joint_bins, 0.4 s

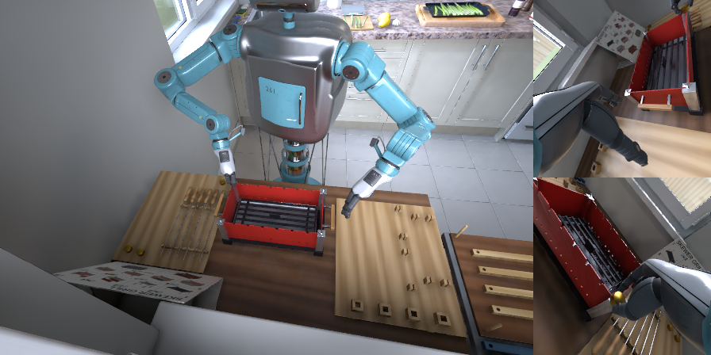R joints 78 35 -96 113 41 -57 54, 448 -47 160, 0 0 -100, 79 61 -1, 9, tips 9 30 124, 18 64 124, 6 45 63. L joints -8 50 27 122 68 -81 -13, 382 400 218, 0 0 -100, -91 42 0, 96, tips 15 13 123, 21 -104 125, 4 -106 125. Torso joints 349. Base. Camera 908 430 921, -53 -37 -76, -49 87 -8

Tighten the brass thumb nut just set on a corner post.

129 129 124 129 126 128 133 0 129 128 127 128 128 128 128 128 128 128 128 128 128 128 128 128 255 128 128 128 128 128 128 128 128 128 128 128 128 128
